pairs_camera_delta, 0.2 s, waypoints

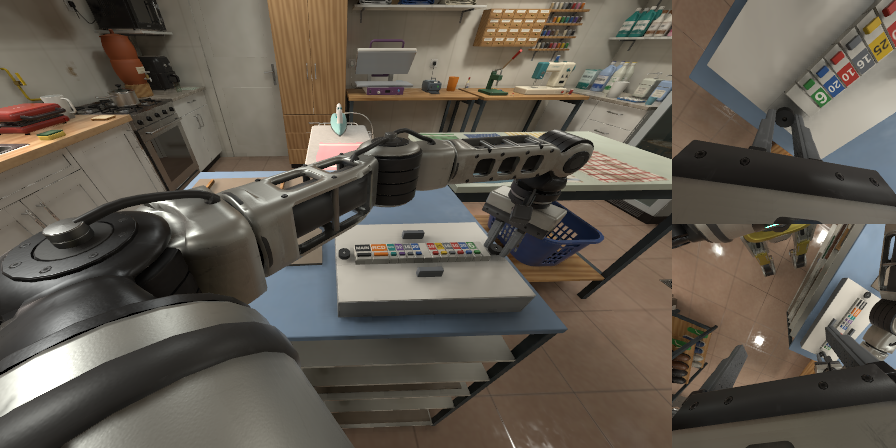R 206 -40 23, 0 78 63, -67 -47 58, 110. L 355 49 492, 0 77 63, -55 -53 65, 24. Base. Head 48 39. Camera 426, 0 -78 -63

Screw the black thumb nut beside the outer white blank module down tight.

R: position x=+0 y=+0 z=+0 | L: position x=+1 y=+1 z=+0 rotation rx=+0.0 ry=+14.0 rz=+11.3 grip=-4 | base forward=+0 left=+0 turn_left=+0.0 | head pan=+0.0 tilt=-0.1
